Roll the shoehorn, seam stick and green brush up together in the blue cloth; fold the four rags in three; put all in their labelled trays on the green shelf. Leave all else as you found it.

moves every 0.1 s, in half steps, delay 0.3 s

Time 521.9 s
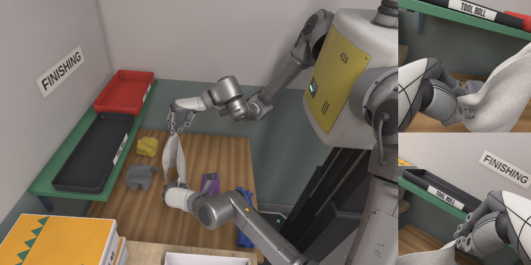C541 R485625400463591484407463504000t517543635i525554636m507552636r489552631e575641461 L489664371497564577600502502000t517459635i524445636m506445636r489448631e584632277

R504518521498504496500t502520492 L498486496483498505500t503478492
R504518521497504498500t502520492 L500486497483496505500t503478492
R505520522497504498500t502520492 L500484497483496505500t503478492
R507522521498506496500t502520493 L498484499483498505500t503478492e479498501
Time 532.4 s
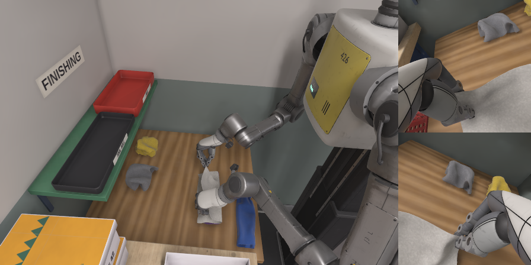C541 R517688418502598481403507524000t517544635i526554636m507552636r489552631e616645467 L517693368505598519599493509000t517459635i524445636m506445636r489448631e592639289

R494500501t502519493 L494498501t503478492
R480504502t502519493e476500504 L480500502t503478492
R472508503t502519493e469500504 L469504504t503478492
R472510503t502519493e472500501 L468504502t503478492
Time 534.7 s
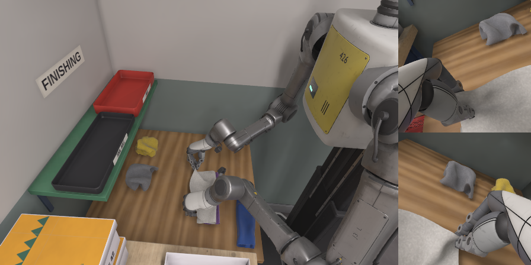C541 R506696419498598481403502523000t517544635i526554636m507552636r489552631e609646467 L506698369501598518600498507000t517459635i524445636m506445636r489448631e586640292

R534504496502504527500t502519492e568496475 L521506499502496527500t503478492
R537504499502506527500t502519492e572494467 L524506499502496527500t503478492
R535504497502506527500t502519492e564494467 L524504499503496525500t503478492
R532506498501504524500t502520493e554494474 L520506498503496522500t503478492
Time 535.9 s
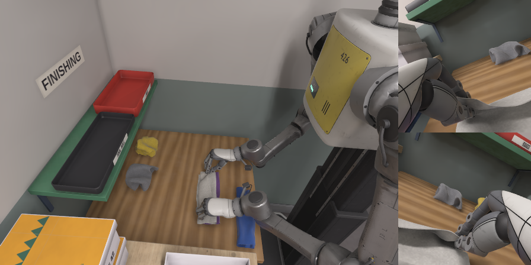C541 R521701418452587489414456524000t517544635i525554636m507552636r489551631e639643460 L514702368454587518589545510000t517459635i524445636m506446636r489448631e609642295

R516502500t502520492e508498506 L508502499t503478492
R507500501t502520492e503498502 L504500501t503478492
Rt502520492 Lt503478492
Rt502520492 Lt503478492
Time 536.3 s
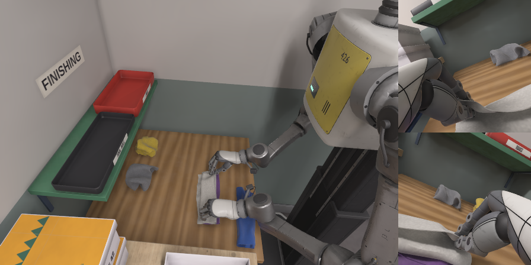C541 R526703418449586489415453524000t517544635i525554636m507552636r489551631e641641461 L517703368452586519588547510000t517459635i524445636m506446636r489448631e610642295

Rt502520492 Lt503478492
Rt502520492 Lt503478492
Rt502520492 Lt503478492
R501496498t502517494i497491496m499496497r500502500 L501496498t502481493i499511496m500504497r500498500
R501492498t500505497i499502500m500506499r500509501 L501492498t500493497i501498500m500495499r500490501
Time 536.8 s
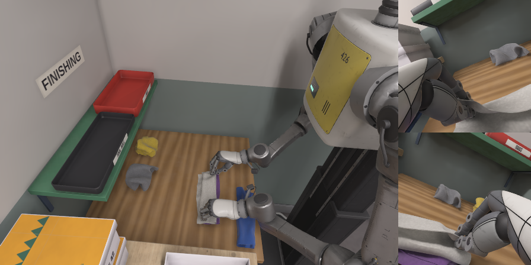C541 R527703418449586489415453524000t517544635i525553636m507552636r489551631e642641462 L517704368452586519588547510000t517459635i524445636m506446636r489448631e610642295

R502492501t498491499i500510500m500512499r500514501 L503490500t499507499i500487501m500486500r500483500
R502494501t498485500i500516500m500517500r500518501 Lt498512499i500483501m500485500r500480501
Rt497483500i499517499m500517500r500512499 Lt498514500i499488498m500487500r500488499
Rt499492500i500509499m500509500 Lt499508500i500491498m500494500
Ri500502500m500503500 Li500496499
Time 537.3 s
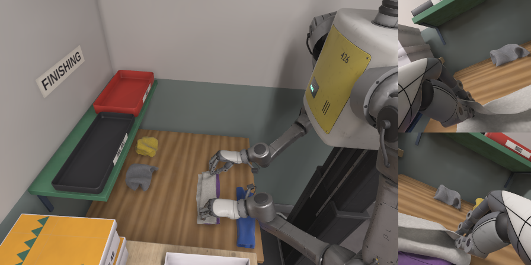C541 R527702418449586489415453524000t517543634i525558636m507557635r489560632e642641461 L517702368452586519588547510001t517458634i525442637m506440635r489439632e611641295

Rt500501500
R503500502 L504498498
R508498506 L509498492
R511498511 L516498482
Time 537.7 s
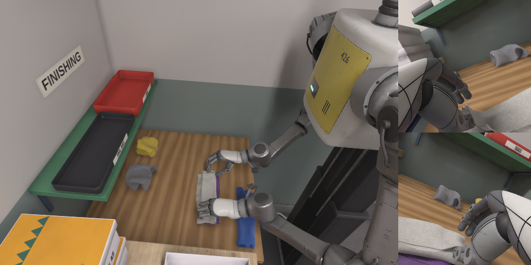C541 R527702418449586489415453524028t515529634i525572635m507572635r489572631e642641461 L517702368452586519588547510028t515472634i525428635m506427635r489427631e611641295

R516496515 L524496476
R516496518 L525496474
R514496514 L521494476
R508494509500500497500 L514490483
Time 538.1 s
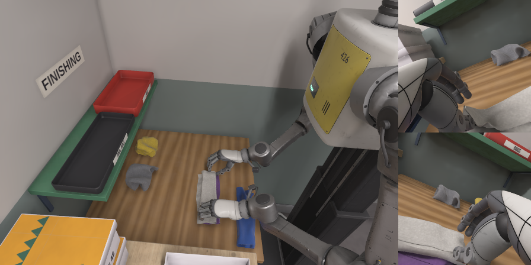C541 R528702419449586489415453524026t515529634i525572635m507572635r489572631e643640462 L519702366452586519588547510028t515472634i525427635m506427635r489427631e612641293

R501486506499500492500 L504484488499502494500
R493472502499498489500 L498474493499502489500
R490460500499498489500 L497460495500502487500
R486450502500498490500 L495450496500502487500
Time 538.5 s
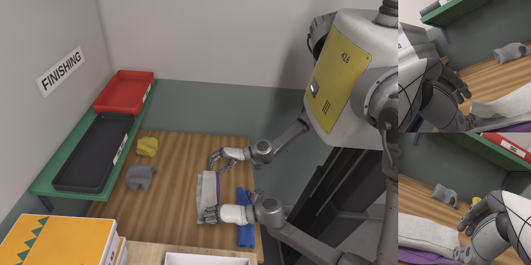C541 R531701422450586489415454524026t515529634i525572635m507572635r489572631e646639464 L523701361452586519588547510028t515472634i525427635m506427635r489427631e616638288

R482442504500498490500 L494444498499502489500
R485454503500498490500 L494452501497502490500
R493478499 L496474502
R498494499
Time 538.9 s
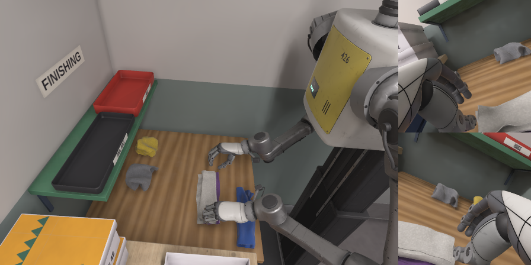C541 R529694422457590487411461523026t515529634i525572635m507572635r489572631e649639459 L523694360460590519592539509028t515472634i525427635m506427635r489427631e618637286

hold
hold
L480492520496508502500t500498500r500501500
L455488538490518503500t501494499i500502500m500501500e433512504
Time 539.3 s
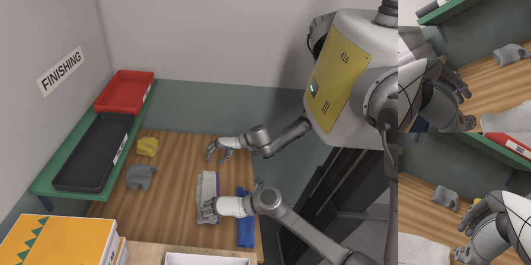C541 R527688422462591487409465522026t515530634i525572635m507572635r489572631e647639462 L522688360464592519593535507028t515472634i525427635m506427635r489427631e617636285

L443486547488522503500t500499500i500501500e414512506
L443488547486522502500t500497500i500501500
L446488549489522501500t500502500
L449490549489524501500
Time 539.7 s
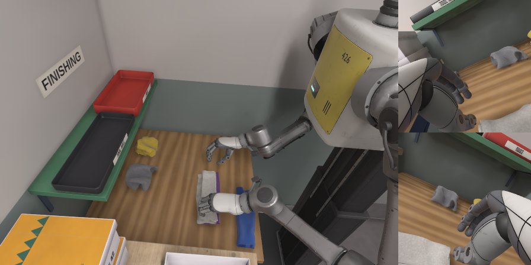C541 R527688422461591487409465522026t515530634i525572635m507572635r489572631e647639461 L519687362464591518593536503027t515471634i525427635m506427635r489427631e611638285

L450492550488524503500t500502500
L452492548488522503500e415496514
L452494548489522501500
L452496551489522501500
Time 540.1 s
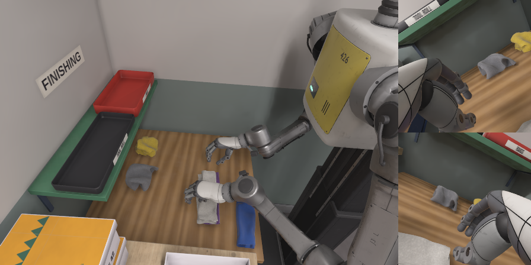C541 R527688422461591487409465522026t515530634i525572635m507572635r489572631e647639461 L507685372465593516592537485024t515469634i525429635m506428635r489428631e594639288

L455496554489524501500
L455496554488524503500
L454500555488522503500e420482531
L453506560489522501500e421482539
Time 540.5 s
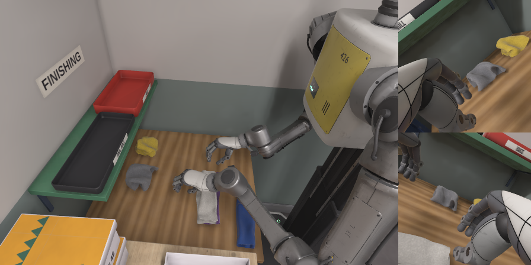C541 R527688422461591487409465522026t515530634i525572635m507572635r489572631e647639461 L496684382466593512587536467026t515470634i525429635m506428635r489428631e577638292

L451512568489522501500e422482550
L450520573489522501500e426480561
L451524576490524503500e431478571
L452526577490524503500e438476576
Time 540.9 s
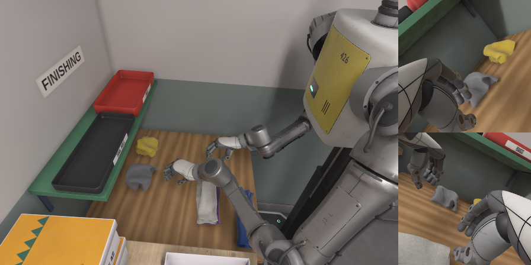C541 R527688422461591487409465522026t515530634i525572635m507572635r489572631e647639461 L485685395467594509579533448026t515470634i525429635m506428635r489428631e560635300

L456528572489522501500
L458528569489522501500
L464526561489522501500
L472524552489522501500
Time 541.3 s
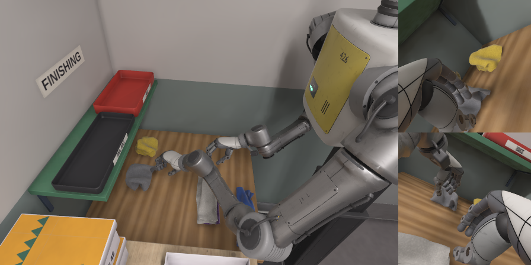C541 R527688422461591487409465522026t515530634i525572635m507572635r489572631e647639461 L475690409467594507570530434026t515470634i525429635m506428635r489428631e546631314

L480516535490522503500
L488508521492522501500
L495502509494514501500
hold
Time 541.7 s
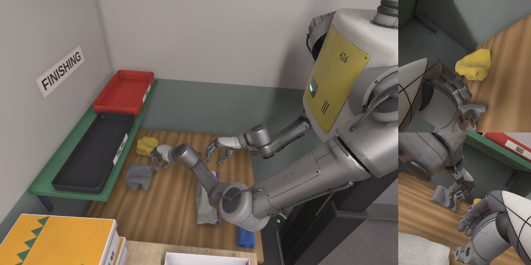C541 R527688422461591487409465522026t515530634i525572635m507572635r489572631e647639461 L466697424466594503556523420026t515470634i525429635m506428635r489428631e536625330

hold
hold
hold
L494516498
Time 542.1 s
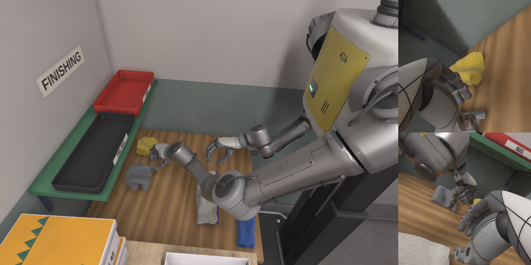C541 R527688422461591487409465522026t515530634i525572635m507572635r489572631e647639461 L464698427466594502547519414026t515470634i525429635m506428635r489428631e532622334

L486532499
L486538499
L488532499
L491526498
L494518498
